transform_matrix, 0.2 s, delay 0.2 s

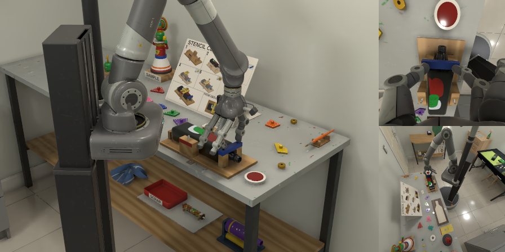R 399 140 105, -1 -1 -100, -68 -74 2, 54, tips 0 -43 175, 30 123 158, 0 35 177, -30 123 158. Base. Camera 345 -1449 950, -5 89 -45, 100 5 -1
matrix: 0.737 -0.675 -0.009 0.399 -0.675 -0.737 -0.013 0.140 0.003 0.016 -1.000 0.105; gripper: 0.054; thumb: 0.000 -0.043 0.175; index: 0.030 0.123 0.158; middle: 0.000 0.035 0.177; ring: -0.030 0.123 0.158
base: 0.000 0.000 0.000

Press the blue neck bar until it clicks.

matrix: 0.737 -0.675 -0.009 0.400 -0.675 -0.737 -0.013 0.140 0.002 0.016 -1.000 0.098; gripper: 0.062; thumb: 0.000 -0.044 0.176; index: 0.030 0.125 0.157; middle: 0.000 0.042 0.178; ring: -0.030 0.126 0.156
